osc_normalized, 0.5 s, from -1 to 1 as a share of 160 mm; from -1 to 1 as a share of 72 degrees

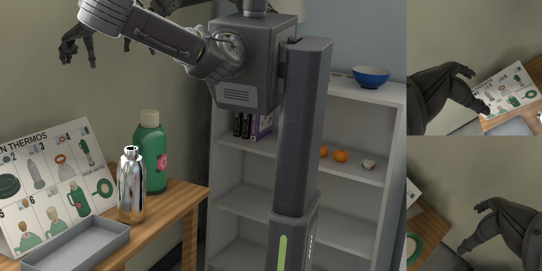R 502 -179 456, 0 0 -100, 100 0 0, 81, tips 13 -11 103, 20 89 104, 5 90 105, -9 34 56, -18 33 50. L 477 191 490, 0 0 -100, -100 5 0, 76, tips 13 4 105, 20 -83 106, 5 -86 106, -8 -34 55, -18 -33 50. Base. Camera -392 1389 828, 36 -87 -35, -92 -40 4

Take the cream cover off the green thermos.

[0.002, -0.002, -0.001, 0.000, 0.000, 0.000, -1.00, 0.000, 0.000, 0.000, 0.000, 0.000, 0.000, 0.000, 0.000, 0.000, 0.000, 0.000, 0.000, 0.000, 0.000, 0.000, -0.121, -0.615, -0.331, 0.001, -0.001, -0.201, -0.95, 0.000, -0.009, 0.006, 0.000, 0.000, 0.000, 0.000, 0.015, 0.002, 0.000, 0.000, 0.007, 0.000, 0.000, 0.000, 0.000, 0.000, 0.000]
